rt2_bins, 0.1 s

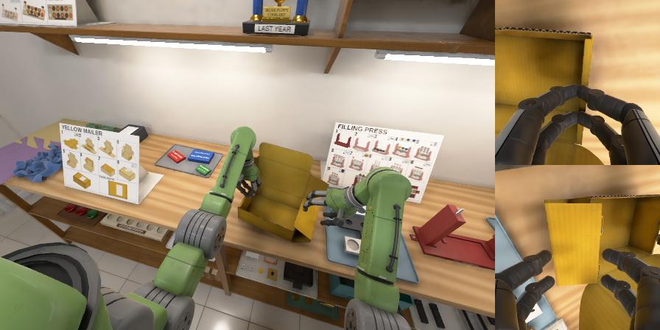R 544 -113 126, 20 44 -88, 18 86 47, 60, tips 18 -38 147, 18 38 147, -18 38 147, -18 -38 147. L 598 145 93, -1 -10 -100, 16 98 -10, 0, tips 19 5 143, 18 -4 146, -18 -4 145, -18 5 144. Base. Camera 114 23 683, 72 19 -66, 26 -97 0

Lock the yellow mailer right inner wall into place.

0 128 127 124 132 128 128 133 128 128 128 128 128 128 128 128 128 128 128 128 128 128 128 128 128 128 255 128 128 128 128 128 128 128 128 128 128 128 128 128 128 128
